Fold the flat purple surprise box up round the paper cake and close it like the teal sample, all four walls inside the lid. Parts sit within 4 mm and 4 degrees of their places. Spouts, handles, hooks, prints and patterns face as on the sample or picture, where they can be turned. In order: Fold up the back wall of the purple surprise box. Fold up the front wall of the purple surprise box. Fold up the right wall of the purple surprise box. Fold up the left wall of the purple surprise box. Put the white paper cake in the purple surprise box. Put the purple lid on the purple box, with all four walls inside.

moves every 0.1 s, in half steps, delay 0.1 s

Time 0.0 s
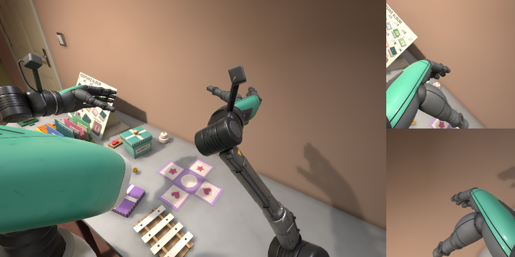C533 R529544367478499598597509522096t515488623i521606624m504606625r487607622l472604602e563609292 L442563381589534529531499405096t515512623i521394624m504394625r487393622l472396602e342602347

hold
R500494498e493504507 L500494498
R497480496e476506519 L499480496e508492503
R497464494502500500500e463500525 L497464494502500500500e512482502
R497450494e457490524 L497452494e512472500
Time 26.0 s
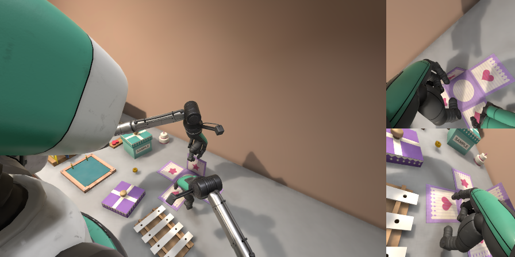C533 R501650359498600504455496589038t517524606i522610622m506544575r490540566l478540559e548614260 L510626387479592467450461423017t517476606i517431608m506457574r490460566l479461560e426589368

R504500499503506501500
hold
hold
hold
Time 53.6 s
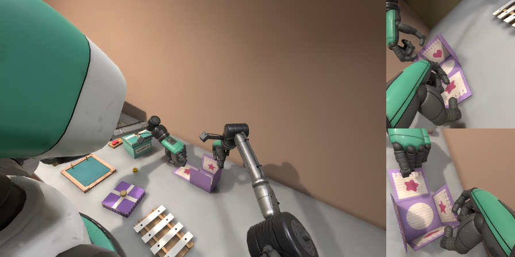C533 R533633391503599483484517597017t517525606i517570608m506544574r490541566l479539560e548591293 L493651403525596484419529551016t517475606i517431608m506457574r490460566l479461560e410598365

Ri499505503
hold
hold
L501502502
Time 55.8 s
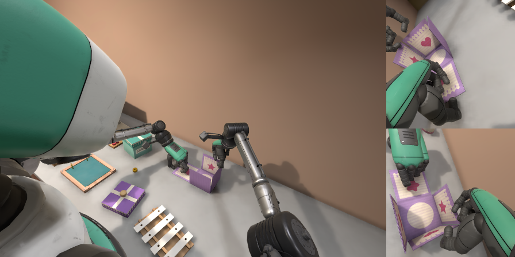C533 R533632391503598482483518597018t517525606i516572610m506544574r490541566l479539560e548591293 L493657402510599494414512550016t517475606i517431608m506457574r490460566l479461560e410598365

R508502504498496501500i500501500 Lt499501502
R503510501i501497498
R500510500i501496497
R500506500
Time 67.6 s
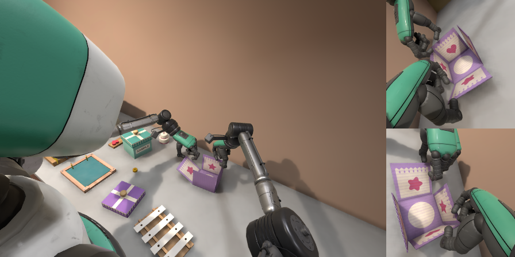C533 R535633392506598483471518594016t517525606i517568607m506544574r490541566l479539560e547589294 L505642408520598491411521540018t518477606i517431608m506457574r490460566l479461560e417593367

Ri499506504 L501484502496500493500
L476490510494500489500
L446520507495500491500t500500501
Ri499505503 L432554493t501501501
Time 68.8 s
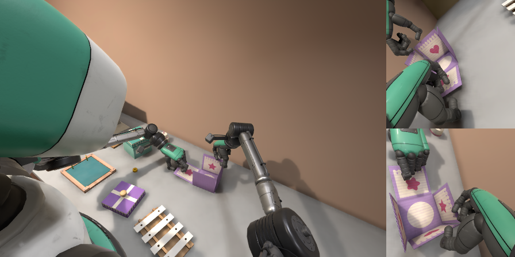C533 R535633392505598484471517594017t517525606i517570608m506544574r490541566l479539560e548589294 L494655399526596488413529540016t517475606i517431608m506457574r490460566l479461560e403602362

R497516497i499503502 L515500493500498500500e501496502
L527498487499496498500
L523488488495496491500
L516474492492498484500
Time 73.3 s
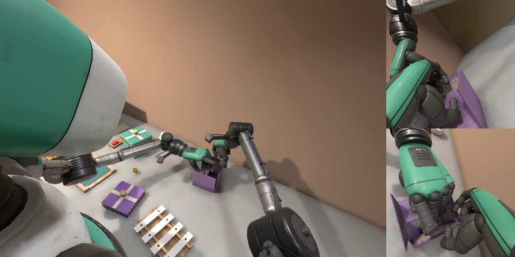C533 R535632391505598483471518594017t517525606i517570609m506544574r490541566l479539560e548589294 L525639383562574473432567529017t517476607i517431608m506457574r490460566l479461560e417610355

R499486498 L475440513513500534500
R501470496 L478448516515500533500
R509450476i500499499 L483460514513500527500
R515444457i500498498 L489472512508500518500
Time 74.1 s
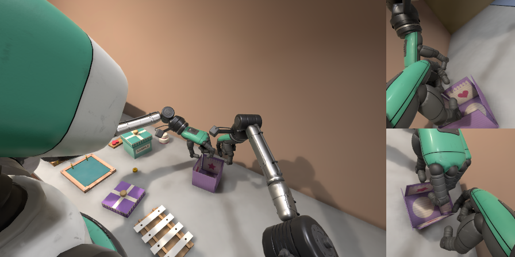C533 R537622385506598482471519594017t517525606i517570608m506544574r490541566l479539560e553587290 L519622387536592485415539536017t517476606i517431608m506457574r490460566l479461560e410596366

hold
hold
R501498497
R499498496 L499498496
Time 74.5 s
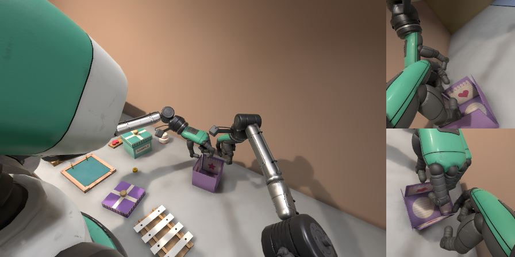C533 R537622385506598481471520594017t517525606i517570608m506544574r490541566l479539560e553587290 L519622387536592484416539536017t517476606i517431608m506457574r490460566l479461560e410596366

hold
R499500498 L499500498
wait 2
Lt500500501i500499501
Lt501504508i499493509
Lt501516516i498480516
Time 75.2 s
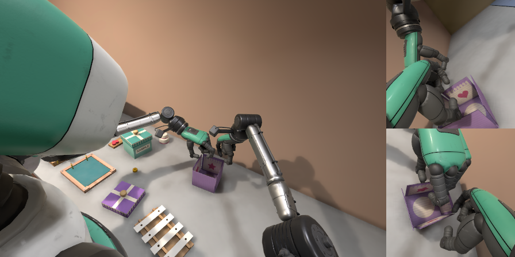C533 R537622384506598481471520594017t517525606i517570608m506544574r490541566l479539560e553587290 L518622387536592484416539536017t517476606i517430608m506457574r490460566l479461560e410596366

Lt500528517i498473515
Lt500530509i500473506
Lt498521501
Lt498511498i501492499
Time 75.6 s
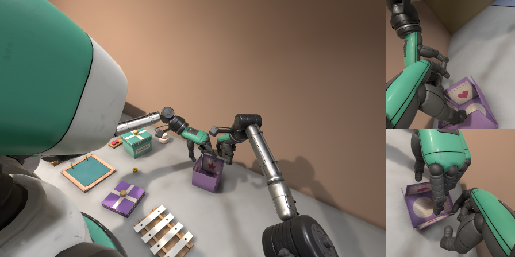C533 R537622384506598481471520594017t517525606i517570608m506544574r490541566l479539560e553587290 L518622387536592484416539536057t518502625i515402625m506457574r490460566l479461560e410596366

hold
Li500499500
Rt500499501i500500501
Rt501495508i499507509
Rt501483516i498520516
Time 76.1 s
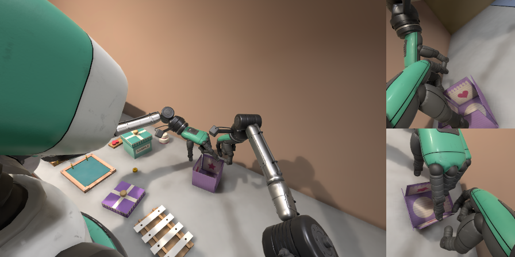C533 R537622384506598481471520594017t517525606i517570608m506544574r490541566l479539560e553587290 L518622387536592484416539536072t516513623i516394624m506457574r490460566l479461560e410596366

Rt500472517i498527515
Rt500470509i500527506
Rt499479501
Rt498490499i501508499
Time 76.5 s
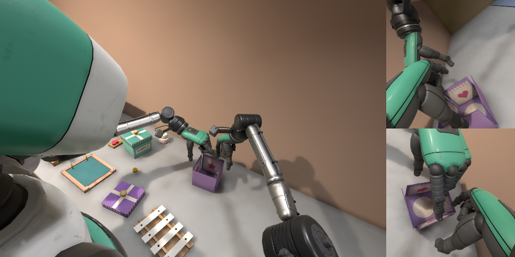C533 R537622384506598481471520594058t517498625i515598625m506544574r490541566l479539560e553587290 L518622387536592484416539536072t516513623i516394624m506457574r490460566l479461560e410596366

Rt498496499
hold
Rt500502500i500497501 Lt499497501i499504501
R503500497504504505500t500507502i500488502 L494500508501498502500t499488502i499511502
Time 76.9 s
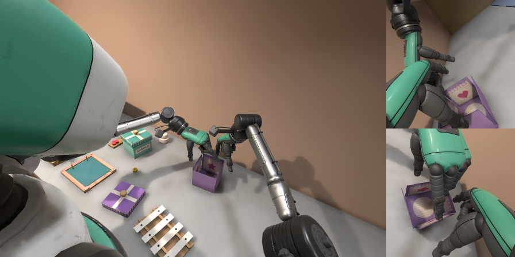C533 R537622384506598481471520594072t515488623i516606624m506544574r490541566l479539560e553587290 L518622387536592484416539536072t516513623i516394624m506457574r490460566l479461560e410596366

R506504494506514511500t500513502i500483502 L485502520501492504500t500483502i500516502
R510506491509520516500t500514501i500485501 L475504533502486506500i500514501
R511508488510524518500i500489500 L468504544504484507500t500491500i500511500e473486507
R510506486511526520500i500489500 L458506558505480509500t500491499i500509499e469482508
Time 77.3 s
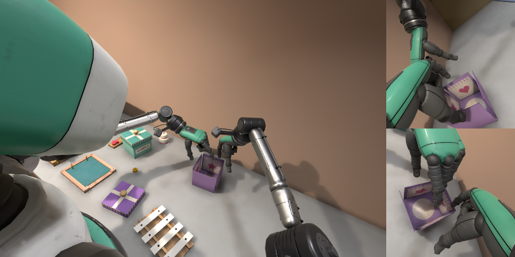C533 R538623384498599485478514596053t515499626i516590626m506544574r490541566l479539560e555590286 L516623391535593487413537532049t515497625i515410626m506457574r490460566l479461560e407595367

R512508486511528520500t499503498i499489500 L450508571506474511500t500496500i501504500e465482507
R512510486511528522500t499508500i499491500e514522453 L442512580506470513500t501478498i502520498m500500498r500500498l500500498e464484506
R512510486511528522500t500512500 L441512583506470513500t500498500i500502500m500499500r500500501l501500500e468482504
R512508486511528522500t500511500 L441510584506470513500t500490499i500511499m500500499r499500500
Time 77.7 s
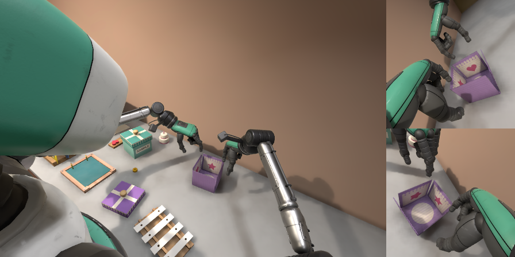C533 R540624381482598495496504600039t515507624i515577626m506544574r490541566l479539560e558595277 L506625405529596496406530518034t515488625i516420625m506457574r490460565l478461559e401592368

R510510486511528522500t501503500i501494499 L443510582506470513500t499507500i499491500m500500501r500500501l500500501
R510510486511528522500t501516497i503480495m500500498r500500498l500500498 L441510584506468513500i499494500
R511510484513528519500t500502500i500500499m499500500r500499500l501500500 L441510584506468513500
R510510484513526519500t500510499i500495499m500500499r500500499l500500499 L441512584506470513500t500503500
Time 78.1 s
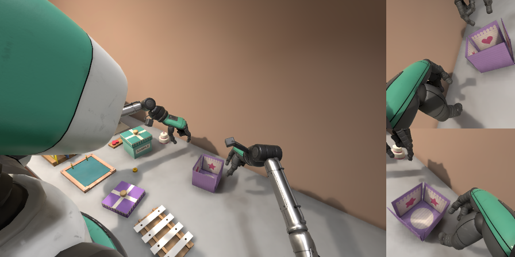C533 R541626379467594508516497599024t515517624i516569625m506544574r490541566l479539559e559600268 L493627423521598505402521497031t515485624i515421625m506457574r490460566l479461560e396588369

R510512484511526522500t499495501i498512502m500500501r500500501l500500501 L443510584509470514500
R510512486511528522500 L443510584509470514500
R510512486511528522500 L441510584506470513500
R510510484511528522500 L446512579506470513500
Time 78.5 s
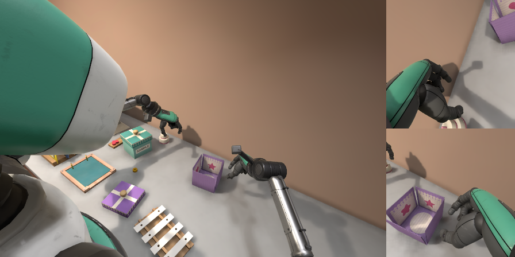C533 R543628376456587524536492593022t515521624i515573625m506544574r490540566l479539559e558605258 L481629441510599513404512477035t515487624i515419625m506457574r490460566l478461560e396585370

R510510484511528520500 L454512570506474513500e518482509
R510512484511528520500 L468514549505480509500
R508512485511528522500 L482516527504486505500
R508512485513528521500 L494514508503492503500
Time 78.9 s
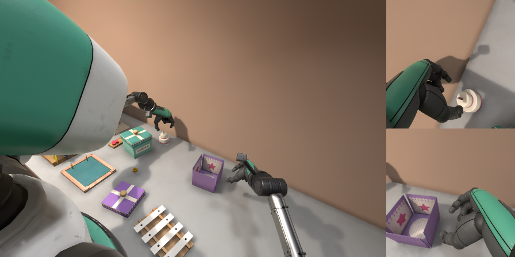C533 R545630374450577540555492583026t515519624i515575625m506544574r490540566l479539560e555610249 L470632455499599516409506460035t515488624i515419625m506457574r490460566l478461560e400582372

R506512485513526519500 L499506503
R506512485511526520500
R506512485511526520500
R506512487511526520500
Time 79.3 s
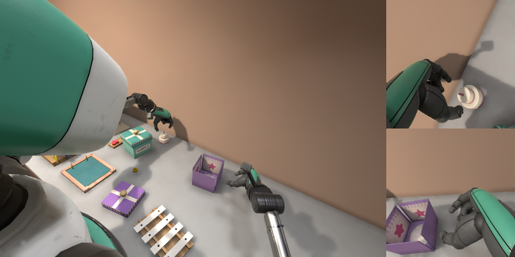C533 R546632372449565556571495571026t515519624i515575625m506544574r490540566l479539560e549616242 L469634457497598518410505456035t515488624i515419625m506457574r490460566l478461560e400583372

R504510488510524518500
R503508491506516513500
R501504496
hold
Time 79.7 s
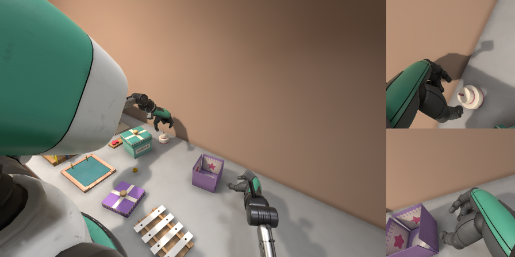C533 R548634370451555568581500558026t515519624i515575625m506544574r490540566l479539560e541621238 L469634457497598518410505456035t515488624i515419625m506457574r490460566l478461560e400583372

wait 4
L500500500
hold
L500500500
hold
hold
L500512500t500496500i500504500
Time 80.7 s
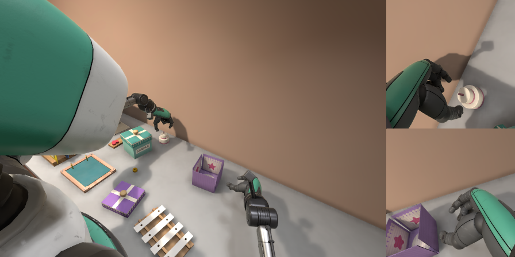C533 R548634370451555568582500558026t515519624i515575625m506544574r490540566l479539560e540621238 L469634457497598518410505456035t515488624i515419625m506457574r490460566l478461560e400583372

R500500500500502500500 L498524501t501494500i501505500
L498536501t501483498i502516498m500500498r500500498l501500498
L498538501t500498500i500502500m500499500r500500501l501500500
L500536500t499503500i499498500m500500501r500500501
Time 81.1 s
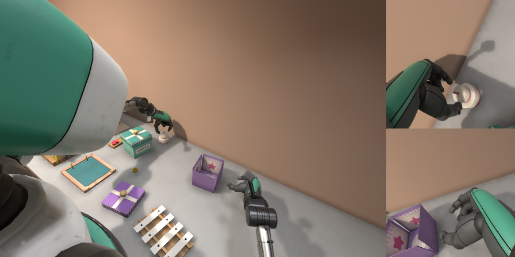C533 R548634370452555569582500557026t515519624i515575625m506544574r490540566l479539560e540622238 L469639457497598518410505456020t516478624i516429624m506457573r490460565l479461559e401584371

L499528498i499493501l500500501
L502514499
L500504500
hold
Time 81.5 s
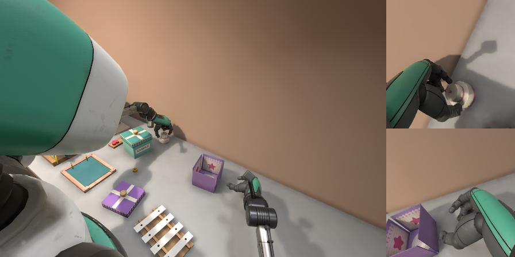C533 R548634370452555569582500557026t515519624i515575625m506544574r490540566l479539560e540622238 L469644457497598518410505456029t515484624i515423625m506457575r490460566l479461560e403587370

hold
Lt500493500i500505500
Lt500488500i500511500
Lt500498500i500503500
Lt501495499i501505499m500500498r500500499l500500499
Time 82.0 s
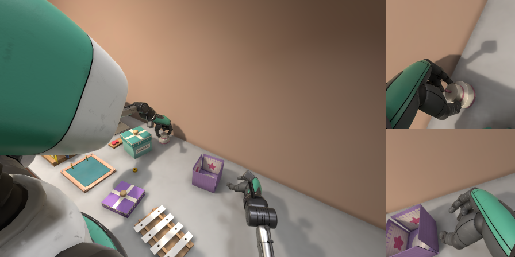C533 R548634370452555569582500557026t515519624i515575625m506544574r490540566l479539560e540622238 L469644457497598518410505456019t515477624i515429625m506457575r490460566l479461560e403587370

Lt501492498i501508498m500500497r500500497l500500497
Lt501488498i501511498l501500497
L500492500m500500497r500500497
L499478498m500500497r500500497l501499497
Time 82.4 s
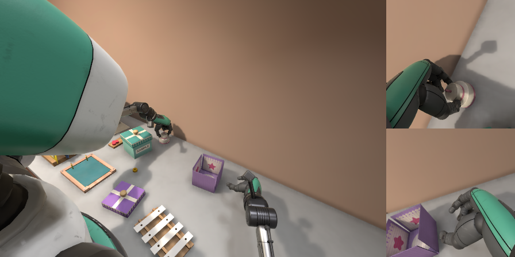C533 R548634370452555569582500557026t515519624i515575625m506544574r490540566l479539560e540622238 L469644457497598518410505456017t515476624i516430625m506457572r491460564l479461557e403587370

L506456492500502500500t501490498i501510498m500500497
L513430483500504500500m500500497r500500497
L522410476500506500500m500500497r499500497l500500498
L525398468500506500500e478464509
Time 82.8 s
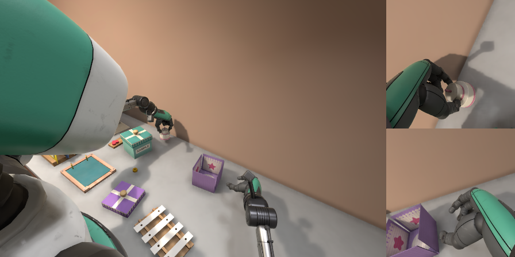C533 R548634370452555569582500557026t515519624i515575625m506544574r490540566l479539560e540622238 L471636455498598518410505458017t515475624i515430625m506457569r491460561l479460555e400584371

L532398462500506500500m500500497r500499497l500500498
L539406451500508500500
L550426439498508501500
L562454425498508501500m500499498r499499499l500499499
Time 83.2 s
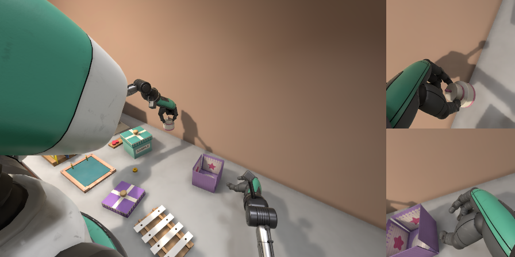C533 R548634370452555569582500557026t515519624i515575625m506544574r490540566l479539560e540622238 L478614446499598519407506463017t515475624i515430625m506457565r491459557l479460552e396578372

L569478416500508500500
L574492412500508500500
L574498411500508500500t500490498m500499499r500499499l500499499e520504502
L574500411498508501500e526502502
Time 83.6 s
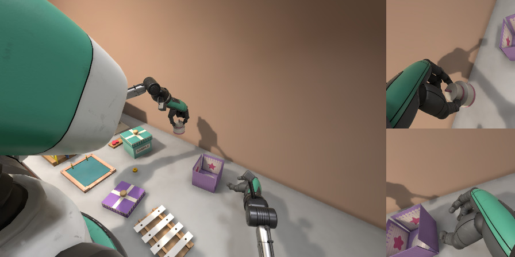C533 R548634370452555569582500557026t515519624i515575625m506544574r490540566l479539560e540622238 L493609428499598519405505468017t515475624i515430625m506456563r490459557l478459551e398578373

L574498411498508501500e532504502
L574500411499508498500e539508502
L574504411499508498500
L572508413500508500500
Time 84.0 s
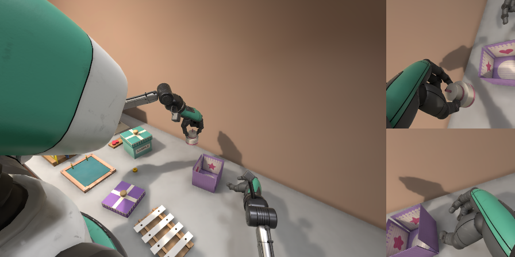C533 R548634370452555569582500557026t515519624i515575625m506544574r490540566l479539560e540622238 L508610410501598518404505473018t514475624i515430625m506455563r490458556l478458551e404579373

L569516416500508500500
L563528422500506500500
L550532439500506500500
L531526460
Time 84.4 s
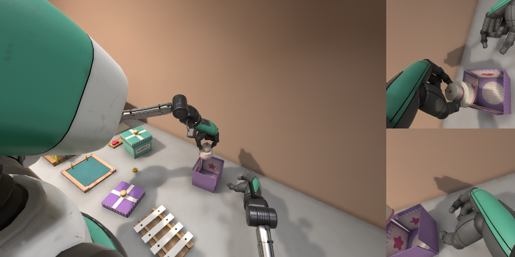C533 R548634370452555569582500557026t515519624i515575625m506544574r490540566l479539560e540622238 L522614393501598518403505478018t514475624i515430625m506455563r490458556l478458551e414582372

L517514480499502498500
L506506492
hold
L498500501
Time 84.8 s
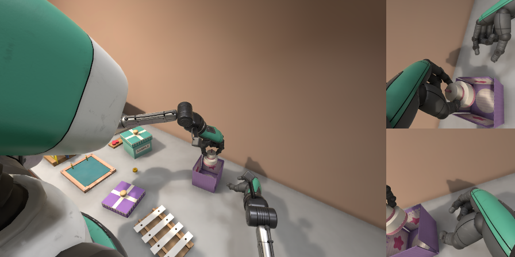C533 R548634370452555569582500557026t515519624i515575625m506544574r490540566l479539560e540622238 L525617389502598518402505480018t514475624i515430625m506455563r490458556l478458551e418584371

hold
L500504500500498500500
L500510500500492500500
L498526501501486502500
L497544499501482502500
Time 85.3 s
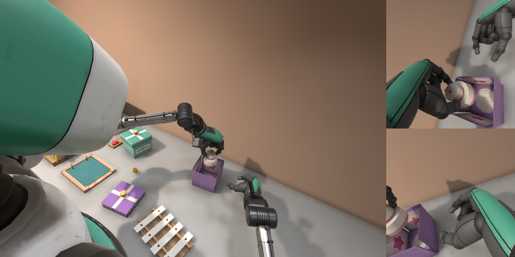C533 R548634370452555569582500557026t515519624i515575625m506544574r490540566l479539560e540622238 L525618389501598518403505477018t514475624i515430625m506455563r490458556l478458551e418585371

L500560500498478501500e506520492
L502566499498478501500
L500568500500484500500
L499566498
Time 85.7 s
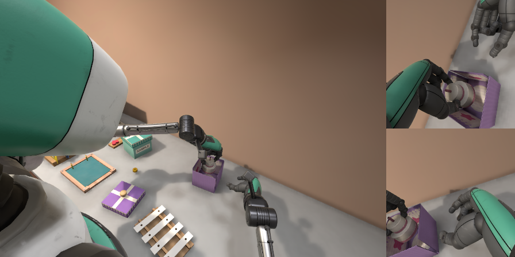C533 R548634370452555569582500557026t515519624i515575625m506544574r490540566l479539560e540622238 L525629389498599516407504464018t514475624i515430625m506455563r490458556l478458551e419589369

L499560498500498500500
L499544498
L500530500
L500522500
